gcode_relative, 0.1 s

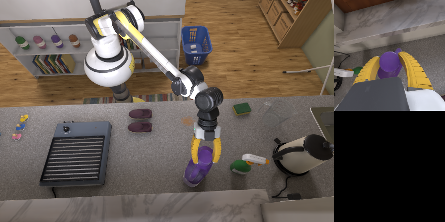R 518 -741 269, 1 -57 -82, -100 0 -1, 56. Camera 367 -916 972, 1 50 -87, 100 -4 -1

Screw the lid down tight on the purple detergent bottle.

G91 G1 X-0.6 Y0.5 Z0.1 A-0.1 B0.0 C-3.2 S42.3
